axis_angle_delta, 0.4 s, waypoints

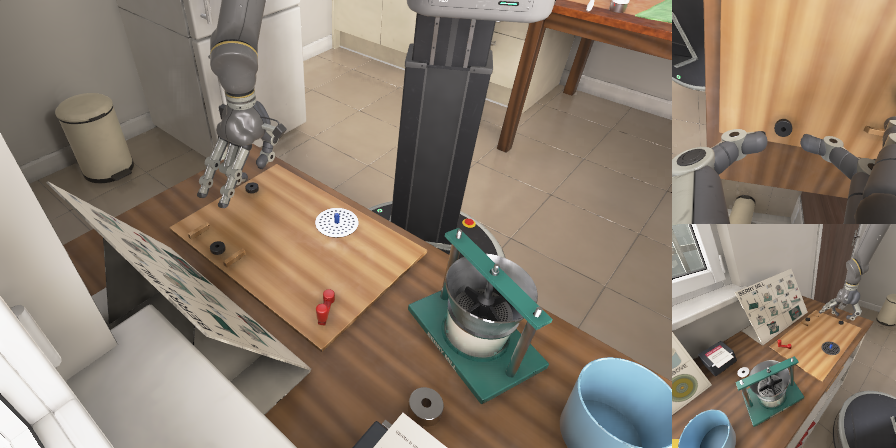R 371 -404 809, 0 0 -100, 93 -36 0, 40, tips 0 -33 158, 30 125 157, 0 31 160, -30 125 157. Base. Camera 1193 -23 1461, -72 -16 -68, -22 98 -1

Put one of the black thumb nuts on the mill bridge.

position: -0.4 -0.9 -1.0; rotation: 0.02 0.01 1.00 0.5; gripper: 4.0; thumb: 0.0 0.0 0.0; index: 0.0 0.0 0.0; middle: 0.0 0.0 0.0; ring: 0.0 0.0 0.0
base: 0.0 0.0 0.0
